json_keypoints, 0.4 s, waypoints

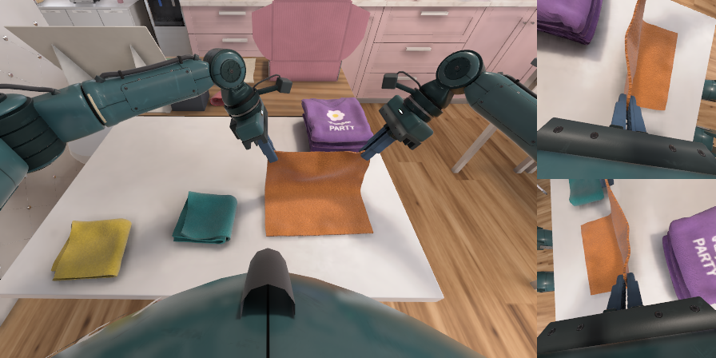R 505 -225 926, -5 53 -85, 100 1 -5, 5. L 503 -9 920, -5 -40 -91, -100 0 6, 4. Base. Head 0 49. Camera 107 0 1288, 66 0 -75, 0 -100 0
{"right": {"points": [510.6, -288.8, 1027.1, 492.3, -225.2, 926.2, 517.3, -225.0, 924.9]}, "left": {"points": [509.2, 40.0, 1029.5, 490.7, -8.6, 920.7, 514.5, -8.6, 919.3]}, "base": [0.0, 0.0, 0.000], "head": [-0.002, 0.852]}

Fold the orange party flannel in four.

{"right": {"points": [464.8, -290.1, 1022.4, 464.5, -226.6, 919.7, 490.7, -226.7, 923.0]}, "left": {"points": [456.7, 40.1, 1024.9, 457.1, -8.4, 914.4, 482.9, -8.4, 917.5]}, "base": [-0.1, 0.2, 0.000]}
